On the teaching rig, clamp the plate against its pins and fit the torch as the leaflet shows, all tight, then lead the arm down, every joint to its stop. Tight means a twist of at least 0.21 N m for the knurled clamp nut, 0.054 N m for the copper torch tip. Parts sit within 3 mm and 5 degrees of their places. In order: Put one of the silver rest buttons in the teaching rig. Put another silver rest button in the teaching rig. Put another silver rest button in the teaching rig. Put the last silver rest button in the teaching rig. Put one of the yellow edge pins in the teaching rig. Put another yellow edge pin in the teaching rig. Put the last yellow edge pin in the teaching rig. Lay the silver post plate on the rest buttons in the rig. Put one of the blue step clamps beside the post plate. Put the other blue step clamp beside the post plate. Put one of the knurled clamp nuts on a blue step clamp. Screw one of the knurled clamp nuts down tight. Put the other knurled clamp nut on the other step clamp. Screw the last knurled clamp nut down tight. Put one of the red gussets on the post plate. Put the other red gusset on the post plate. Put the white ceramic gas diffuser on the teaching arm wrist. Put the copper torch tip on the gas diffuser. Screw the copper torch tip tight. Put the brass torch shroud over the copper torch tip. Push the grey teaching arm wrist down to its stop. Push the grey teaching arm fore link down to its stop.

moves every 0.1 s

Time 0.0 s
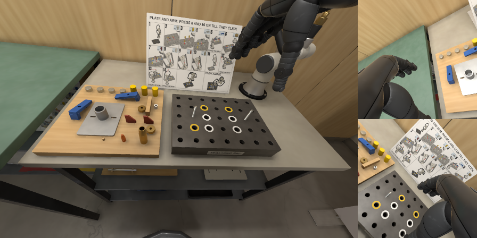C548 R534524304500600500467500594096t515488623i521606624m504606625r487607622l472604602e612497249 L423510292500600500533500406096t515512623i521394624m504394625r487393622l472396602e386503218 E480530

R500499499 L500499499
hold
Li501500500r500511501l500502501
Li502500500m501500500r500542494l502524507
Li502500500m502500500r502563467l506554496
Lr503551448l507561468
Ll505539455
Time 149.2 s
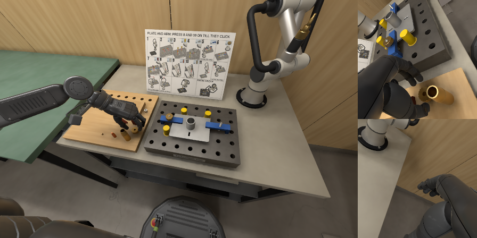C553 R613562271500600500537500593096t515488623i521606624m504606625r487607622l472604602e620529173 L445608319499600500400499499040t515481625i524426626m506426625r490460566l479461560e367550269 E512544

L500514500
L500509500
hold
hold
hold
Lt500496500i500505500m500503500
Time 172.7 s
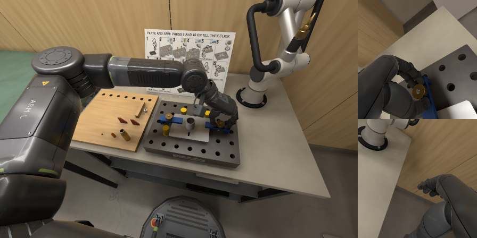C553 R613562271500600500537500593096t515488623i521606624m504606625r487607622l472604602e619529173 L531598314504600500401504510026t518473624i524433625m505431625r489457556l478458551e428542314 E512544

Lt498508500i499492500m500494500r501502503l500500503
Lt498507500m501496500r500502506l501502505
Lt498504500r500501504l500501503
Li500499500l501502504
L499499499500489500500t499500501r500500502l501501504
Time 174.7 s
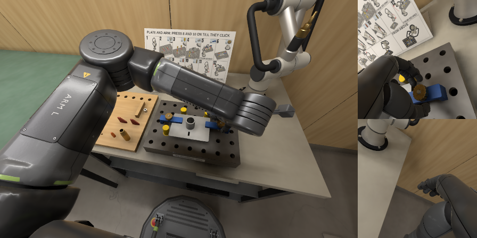C553 R613562271500600500537500593096t515488623i521606624m504606625r487607622l472604602e619529173 L532598314500600503507503400040t515481625i524426625m506426625r490459566l478461559e459535312 E512544

Lt500492500i500506500m500507500
Lt500488500i500511500m500511500
L499499499t500494500i500511500m500505500
Li500505500m500505500
Lt500496499i500500499m500503499
Lt501484496i499505498m500508497r500500498l501500499
Lt502476492i498510497m500511495r500500497l501500497
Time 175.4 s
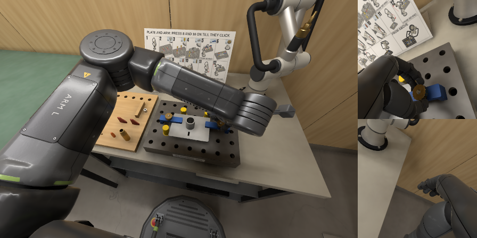C553 R613562271500600500537500593096t515488623i521606624m504606625r487607622l472604602e619529172 L532598314500600503507503400025t515474625i524434625m506434626r490459566l478461559e459535312 E512544

hold
L499499499t502481494i499508498m499510496r500500497
L499499498t503479493i499510497m499511495r500500497l501500498e503496498
L499499498500513501500t503477492i498511497m499513495l501500498e491494501
L499499498499532501500t503477492r500500497l500500498
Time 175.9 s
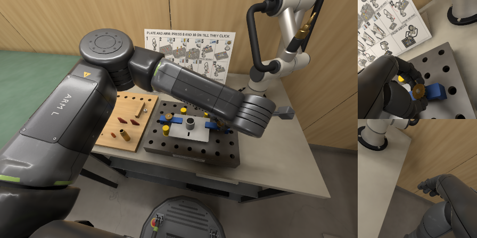C553 R613562271500600500537500593096t515488623i521606624m504606625r487607622l472604602e619529173 L532598314500600503501503400021t515471624i524434625m506434625r490460561l479461555e458534312 E512544

L498499498499546500500l500500498e456498507
L498499499499550499500t500478492i498512496r500499497l500500498
L499499498500547499500t495479493i499513496m501511496l500499498
L500498497500543499500t490480493m501508496r500499498e462504501
L501498496499540499500
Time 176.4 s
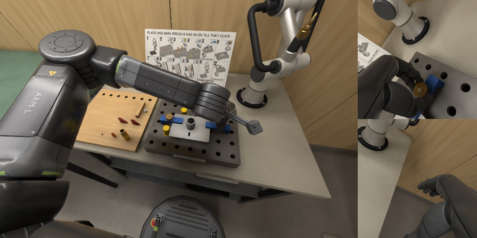C553 R613562271500600500537500593096t515488623i521606624m504606625r487607622l472604602e620529172 L531598314501600502431503428019t526469624i524433625m505437625r490459557l479460552e438535314 E512544

L500499497499539499500t485482493r500499499l500499499
L498499498499539499500t485483494i499511497e480500498
L495499502500538499500t487485494i499506498m501514494r499499499l500499499
L495498505500537499500t488486495i499502499m501515494r499499499
L496498506500536499500t488488495
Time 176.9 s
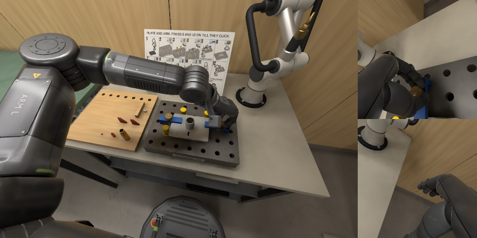C553 R613562271500600500537500593096t515488623i521606624m504606625r487607622l472604602e619529173 L531598313503600500401503486013t521465623i523440624m506433625r490458556l478458551e428537314 E512544

L497498505500527499500m500513495
L497498506500514499500t487490496i500502500m499514495r500499500
L498498507t487492496i500501500
Li501500500m499514494
Lt487494497i501499500m499511496
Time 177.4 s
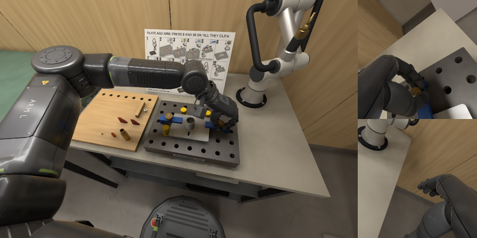C553 R613562271500600500537500593096t515488623i521606624m504606625r487607622l472604602e619529173 L531598312504600499401504511010t522463622i523442623m507434625r490457556l478458551e428542315 E512544

Lt493496499m500507498
Lt497499499i499500500m500502499
Lt500501500i499500500m500499500
Li499499500m500499500
Lt497502501i500498500m500499500
Lt497503501i500498500m500498500
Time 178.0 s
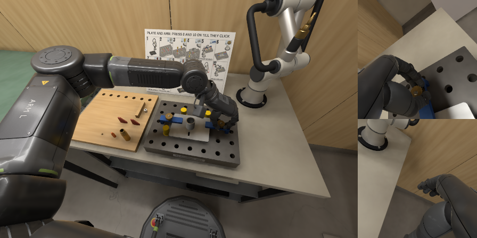C553 R613562271500600500537500593096t515488623i521606624m504606625r487607622l472604602e619529173 L531598313504600499401504511015t525465623i523438624m507431626r490457556l478458551e428542314 E512544

Lt495509501i500493500m500495499r500501502l500501501
Lt491516501i500488501m500492499r500502503l500502504
Lt489517501i500487501m500495500r500502507l501503504
Lt493511500i500493501m499499500r500500505l501501505
L499499499500497501500t498503500i500499500r500500503
